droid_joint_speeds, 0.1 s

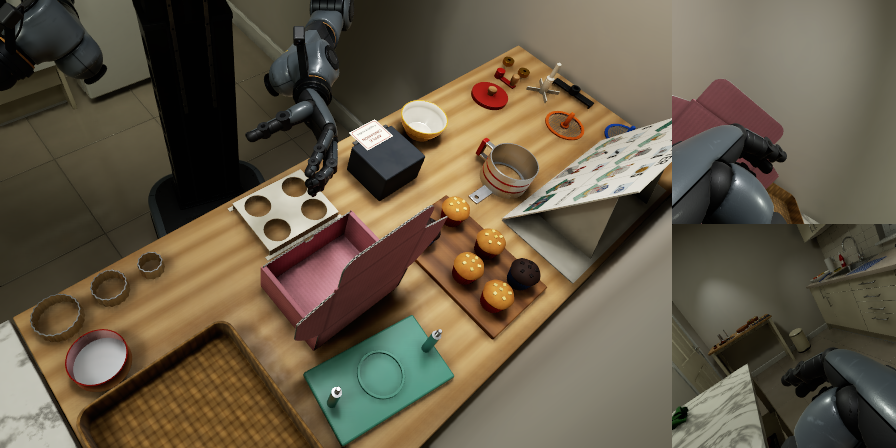R joints -33 13 -7 142 -55 -77 140, 375 -437 271, 84 -36 -40, -39 -92 0, 96, tips 17 -13 122, 29 106 123, 6 107 125, -18 107 121. L joints -2 19 -37 118 -26 -22 122, 541 -7 271, 43 -90 -11, -90 -43 -6, 96, tips 17 13 122, 29 -106 123, 6 -107 125, -18 -107 121. Torso joints 771. Base. Camera 987 -207 819, -46 33 -82, 42 90 13

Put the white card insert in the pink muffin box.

[-0.01, -0.01, 0.01, 0.00, 0.00, 0.02, 0.00, 0.00, 0.000, 0.000, 0.000, 0.000, 0.000, 0.000, 0.000, 0.000, 0.000, 0.000, 0.000, 0.000, -0.02, -0.03, 0.01, -0.01, 0.00, 0.02, -0.03, 0.00, 0.000, 0.000, 0.000, 0.000, 0.000, 0.000, 0.000, 0.000, 0.000, 0.000, 0.000, 0.000, -0.083, 0.000, 0.000, 0.00]
